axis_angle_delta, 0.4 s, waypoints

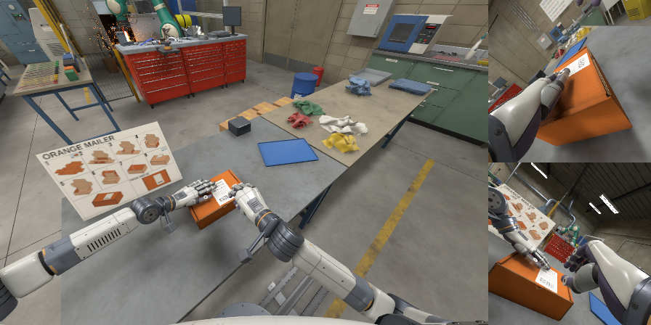R 445 17 969, 59 39 -71, 59 39 71, 14, tips 15 32 124, 21 61 125, 4 61 125, -12 62 122, -28 64 109. L 514 170 834, 25 -26 -93, -64 68 -36, 28, tips 56 -104 74, 26 -142 98, 3 -150 105, -19 -142 100, -40 -125 83. Base. Head -2 45. Camera 131 -4 1458, 71 -3 -70, -4 -100 0

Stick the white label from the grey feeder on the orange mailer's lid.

right position: 0.0 0.0 0.0; gripper: 1.4; thumb: 0.0 0.0 0.0; index: 0.0 0.0 0.0; middle: 0.0 0.0 0.0; little: 0.0 0.0 0.0
left position: -1.9 -2.9 2.0; rotation: 0.38 0.86 0.35 1.2; gripper: 2.8; thumb: 0.0 0.0 0.0; index: 0.1 -0.1 -0.1; middle: 0.0 -0.1 -0.2; ring: 0.1 -0.2 -0.2; little: 0.0 0.0 0.0
base: 0.0 0.0 0.0
